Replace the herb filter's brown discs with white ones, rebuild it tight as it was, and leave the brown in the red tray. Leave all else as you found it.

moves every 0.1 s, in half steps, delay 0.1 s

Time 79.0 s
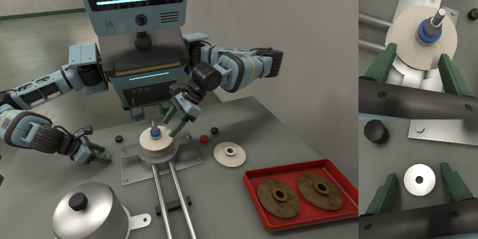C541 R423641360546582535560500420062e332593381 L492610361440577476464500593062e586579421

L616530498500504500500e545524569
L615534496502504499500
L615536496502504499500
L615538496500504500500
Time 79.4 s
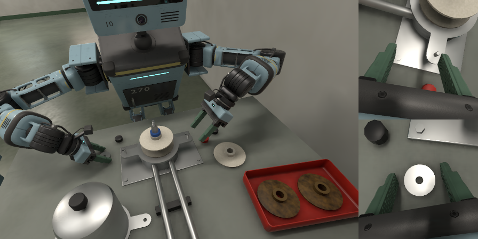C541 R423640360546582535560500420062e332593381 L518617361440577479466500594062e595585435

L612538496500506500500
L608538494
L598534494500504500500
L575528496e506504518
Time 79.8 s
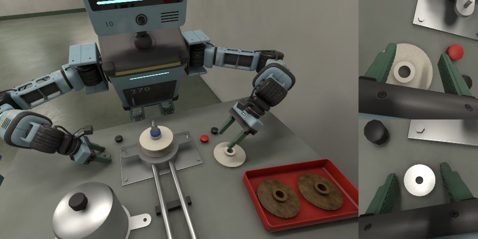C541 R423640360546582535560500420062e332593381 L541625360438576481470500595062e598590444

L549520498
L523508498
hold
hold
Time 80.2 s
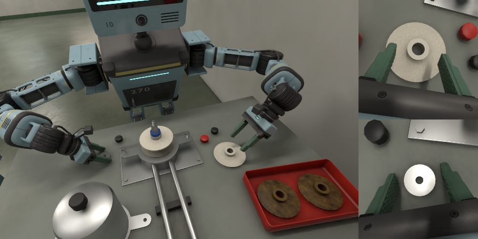C541 R423640360546582535560500420062e332594381 L548627359439577481470500595062e598590445

hold
L492514499
L482530496
L476540495
L475542496500502500500
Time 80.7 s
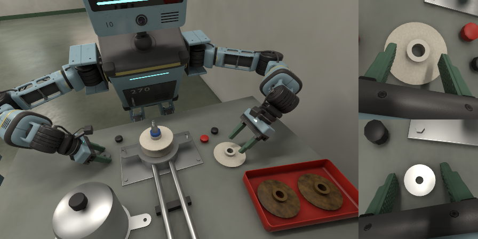C541 R423640360546582535560500420062e332594381 L546632359439577481470500595062e598592444

L480534497
L486522498
L493510498
hold
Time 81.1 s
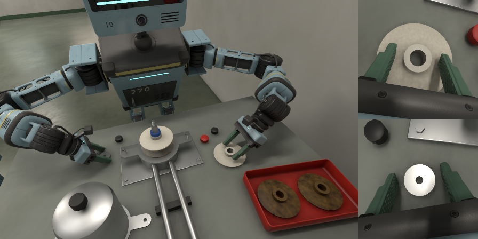C541 R423640360546582535560500420062e332594381 L542638358438577482471500596062e597594443

hold
hold
L500500500500500500460
L500500500500500500460
L500500500500500500460
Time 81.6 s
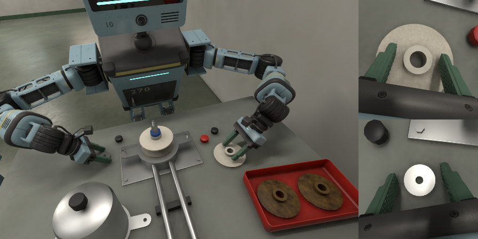C541 R423640360546582535560500420062e332594381 L542638358439577481471500596048e597594443

L500500500500500500460
hold
hold
L498488501
L496466501
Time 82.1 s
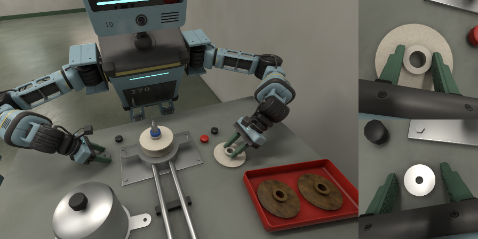C541 R423640360546582535560500420062e332594381 L542638358439577482471500596039e597594443

L483438500500498500500
L458418501
L434408502500498500500e493460478
L420406503500498500500e488456467
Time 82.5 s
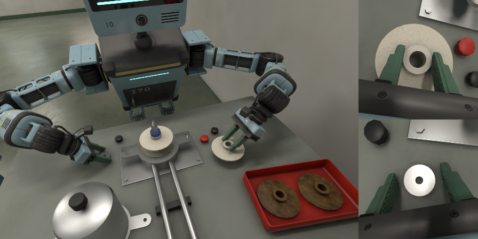C541 R423640360546582535560500420062e332593381 L535624358439577481470500595039e597588440

L413406501500498500500e484456462
L408412501500496500500
L404414502
L401420502500496500500
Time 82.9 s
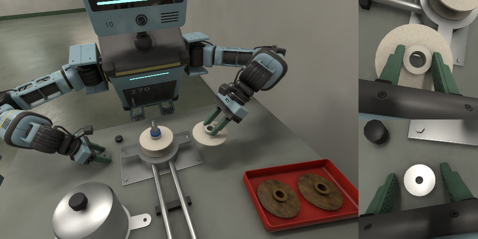C541 R423641360546582535560500420062e332594381 L516604358440577479467500594039e592578430

L398424501
L394430502500496503500e452446446
L394438502500496503500e447444450
L397452503500496500500e440446450
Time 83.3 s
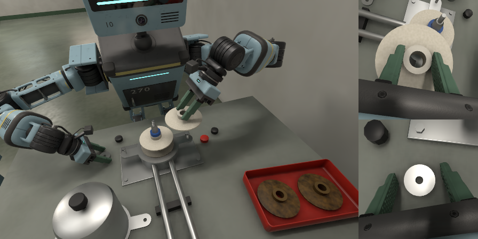C541 R423641360546582535560500420062e332594381 L493588359440577477465500594039e581566418

L408474501
L431500502498498501500
L460520500
L480528500
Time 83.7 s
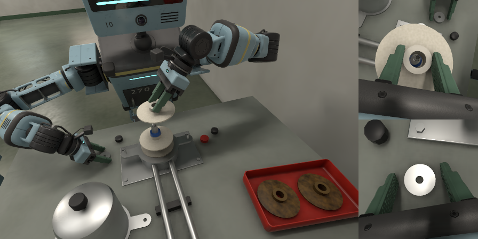C541 R423641360546582535560500420062e332594381 L475584359441577476463500593039e572561410

L493524500
hold
hold
hold
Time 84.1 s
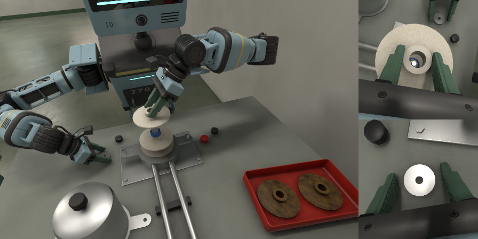C541 R423640360546582535560500420062e332594381 L474588359440576476463500593039e572563410

L502518499
L502536499
L503548500
L503550500
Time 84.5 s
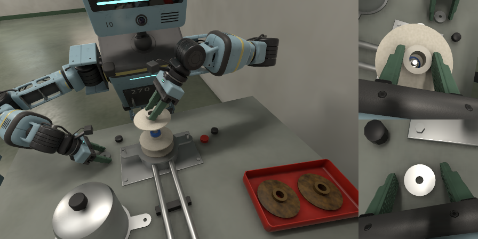C541 R423640360546582535560500420062e332594381 L474593359440576476463500593039e573566409

L500546500500498500500
L500538500e503508500
L500528500
L500518500
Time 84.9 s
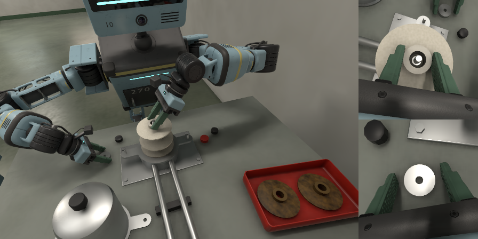C541 R423640360546582535560500420062e332593381 L474602359440577475462500593039e574569409

L500510500
hold
hold
R500500500500500500460 L500500500502500499519
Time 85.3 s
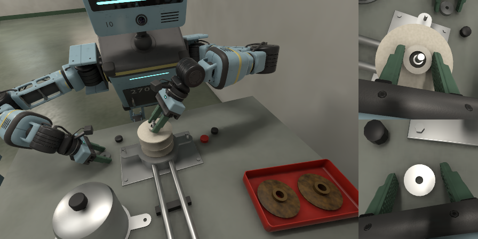C541 R423640360546582535560500420062e332593381 L474604359440576475462500593039e574569409

R500500500500500500460
R500500500500500500460
R500500500500500500460
R500496500500500500490 L501498502
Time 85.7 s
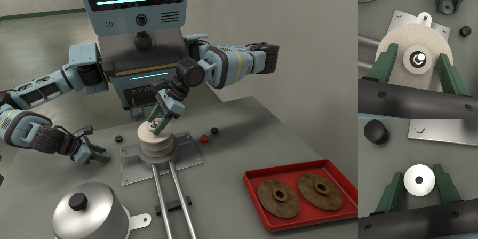C541 R423640360546582535560500420043e332593381 L474604359441577476462500593058e574569409

R502478499500500500490 L512484506
R504454499500502500490 L526470511
R520428500500504500500 L538474514
R536412501500508500500e519474476 L546490518500502500500
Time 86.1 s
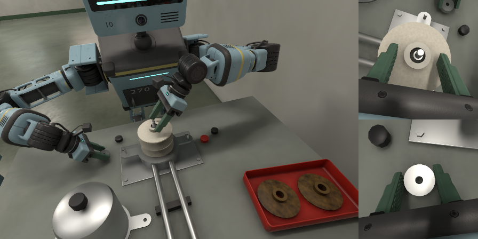C541 R424634360546582534559500420043e333592380 L478600361441577476462500593058e578568413

R556406501500512500500e528472464 L566516525500504497500
R570408500500516500500e541474454 L584536532502504496500
R582414499500518500500e553474447 L595552536502506496500
R587420499502520499500e559468448 L598562537502506496500
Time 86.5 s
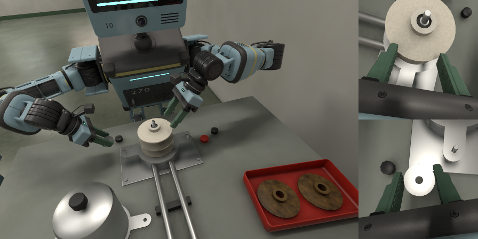C541 R437614360549582529551500414043e342585370 L493604366442578478464500593058e589575426

R593428500502522499500e569462448 L596570538504506495500
R594432499500522500500e575460451 L592572536502506493500
R599438498500522500500e582454456 L587572532501504494500
R600444500499524498500 L576566528502504496500
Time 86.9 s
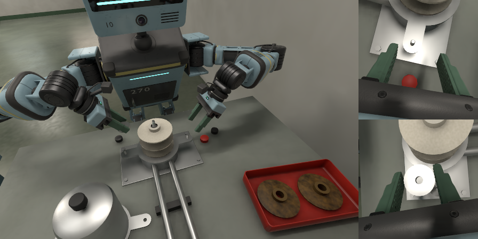C541 R457598360553582521537501407043e359576359 L514620375444581481469500595058e598583444

R588458501499522498500 L554554522502504496500
R573476500500518500500 L532538513
R549494498500512500500 L514520505
R527506500499506498500
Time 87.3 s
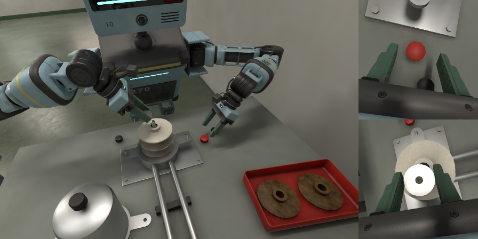C541 R475591360555582513523500403043e373569354 L525630379445582483471500596058e600587451

R510506500
hold
R500500500
hold
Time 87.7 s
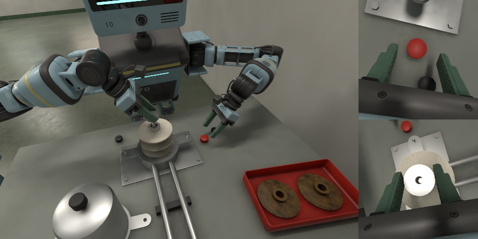C541 R477592360556582512521500402043e374570354 L525630379445582483471500596058e600587451

R499502498 L499504498
R500514500 L488524494
R500526500 L477546492
R500532500 L477548492
R500532500 L481538494e494510482
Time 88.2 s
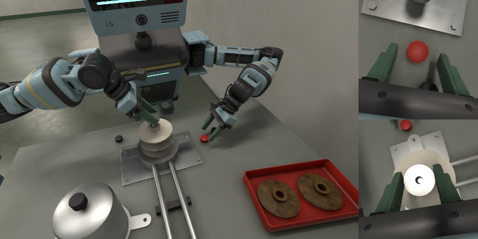C541 R478595360556582512521500402043e373572354 L521637378445582483471500596058e599590447

R498524501 L489520496e497500490
R500518500 L496508501
R500510500
hold
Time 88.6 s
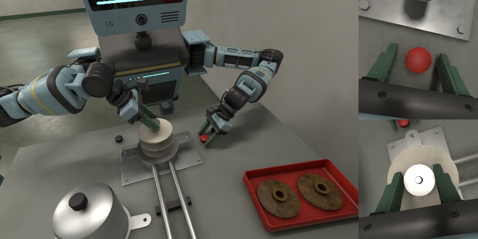C541 R478600360556582512521500402043e372574354 L519641377445582483471500596058e598590446

L502500499
hold
hold
hold
R500500500500500500500
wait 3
R500500500500500500513 L500500500500500500460
L500500500500500500460
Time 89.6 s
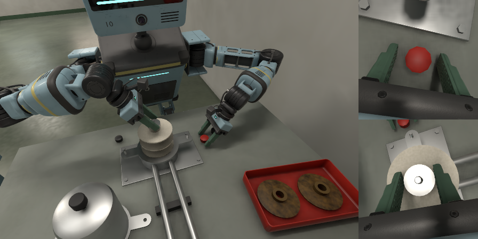C541 R478600360556582512521500402043e372574354 L519641377445582483471500596050e598590446

L500500500500500500460
L500500500500500500464
hold
hold
R494494499 L500492500
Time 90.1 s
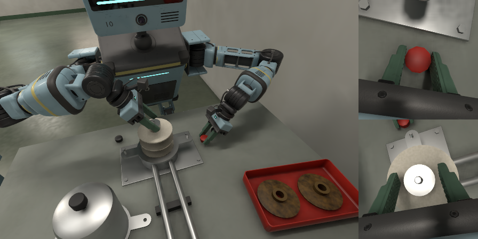C541 R477600360556582512521500402056e372574354 L519641377445582483471500596035e598590446

R485480496 L499470498
R473470490 L493444498500498500500
R469468478 L480418493500494500500
R463472458501502502500 L462404486500490500500
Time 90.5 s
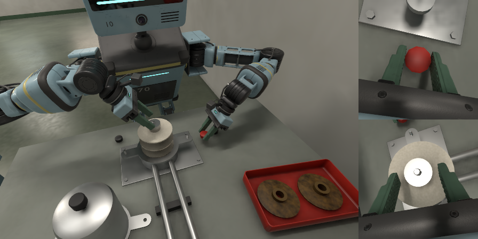C541 R473595358557582512521499402056e369573355 L518629376445582482468500595035e598586445

R451476429501504502500 L447402480500486500500e482452453
R443480408500504500500 L438406474500482500500e474442442
R440486397500504500500 L430408470500480500500e465440436
R441490392500504500500 L424414469500480500500e457442432
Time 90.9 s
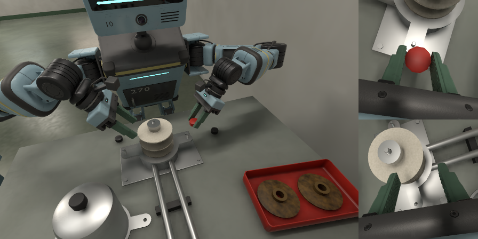C541 R461590339556582511518500402056e363574357 L504608371449582475457500590035e592574432

R443492391500504500500 L420420467500478500500e444438429
R441494389500504500500 L415426467500476500500e437434433
R443494391498504501500 L412434463498474501500e429432439
R445496391498506501500 L418452467498474501500e427440447
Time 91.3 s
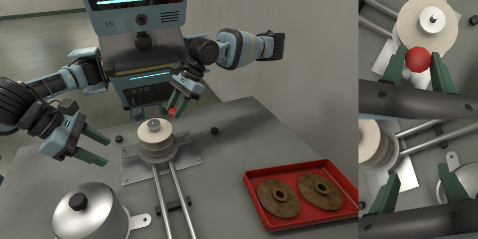C541 R448589315557582510516501401056e365574357 L486592363454582467441500581035e579560418

R449496396 L431474472498480501500e440456460
R457498410498504501500 L452494479501486502500
R469500433498504501500 L473512488501490502500
R483498458 L488518494
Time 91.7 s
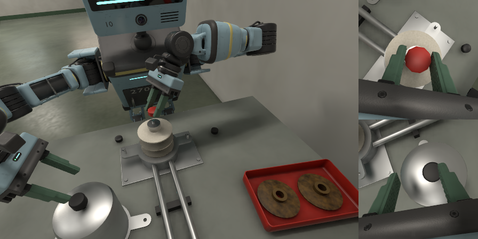C541 R438588296557582508513501401056e373572354 L475590358458582461432500573035e568554410

R494498482 L494514499
hold
hold
hold
R513524500 L503512500
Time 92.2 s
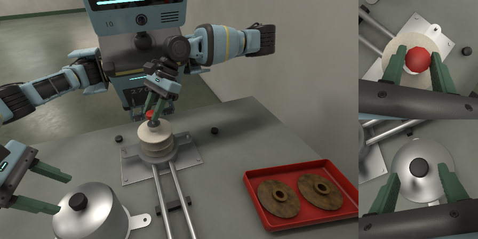C541 R437588294557582507512500401056e375571353 L474592358458582461432500573035e568554410

R527548502 L504522502
R528552504 L501524502
R522540503 L500518500
R511522502 L500512500
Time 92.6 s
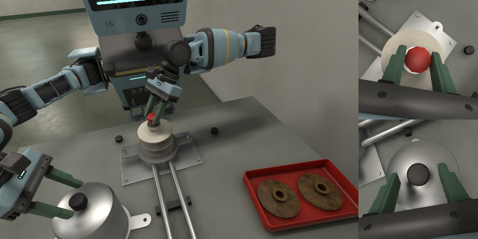C541 R442596294557582507512500401056e374577353 L474596358458582461432499573035e569557409

hold
hold
L500500500500500500510
L500500500500500500507
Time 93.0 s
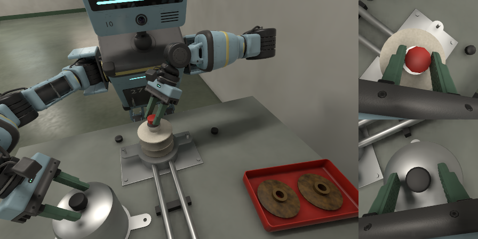C541 R443598294557582507512500401056e375577353 L474597358458582461432500573037e569557409

hold
L498498497
L491498482
L491500474
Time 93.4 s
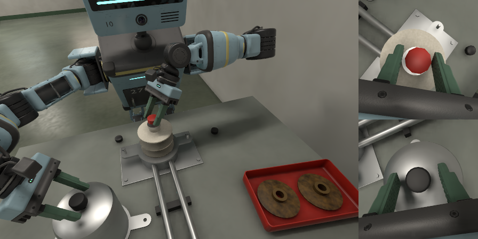C541 R443598294557582507512500401056e375577353 L474596357458582461432500573042e568557408

L520502503
L546502535
L536502541
L501500524
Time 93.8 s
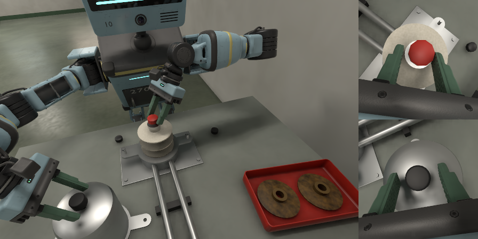C541 R443598294557582507512500401056e374577353 L478597362458582461432499573042e573558412

L462500489e466484478
L443500458
L465500456
L502500476
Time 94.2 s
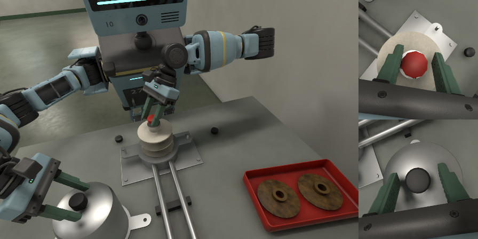C541 R443598294557582507512500401056e375577353 L471597356458582461432500573042e565556407

L541500512
L555500543
L537500542
L501500524
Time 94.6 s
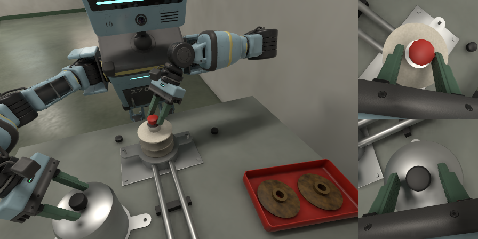C541 R443598294557582507512500401056e374577353 L478597362458582461432500573042e573558412

L462500489e466484478
L443500458
L465500456
L501500474
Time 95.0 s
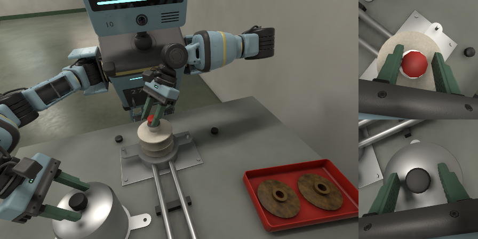C541 R443598294557582507512500401056e375577353 L471597356458582461432500573042e566556407

L540500513
L555500543
L537502542
L501502524
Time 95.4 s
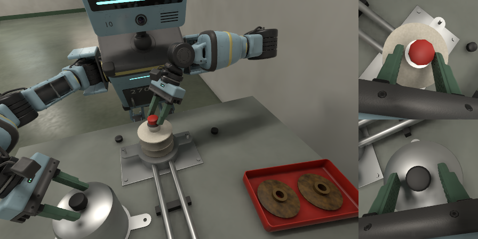C541 R443598294557582507512500401056e374577353 L479597362458582461432500573042e573558413

L460500487e465484476
L443500458
L465500456
L502500476
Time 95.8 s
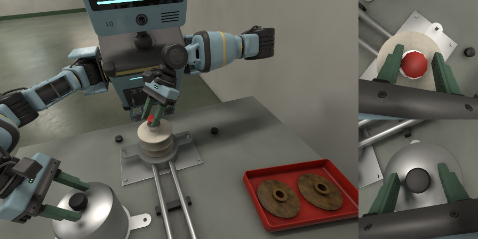C541 R443598294557582507512500401056e375577353 L471597356458582461432500573042e566556407

L540500513
L555500543
L537500542
L501500524
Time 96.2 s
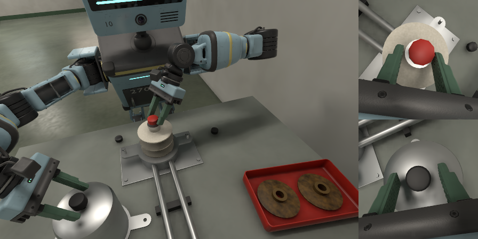C541 R443598294557582507512500401056e374577353 L479597362458582461432500573042e573558413

L460500487
L445500457e444488459
L465500456
L502500476
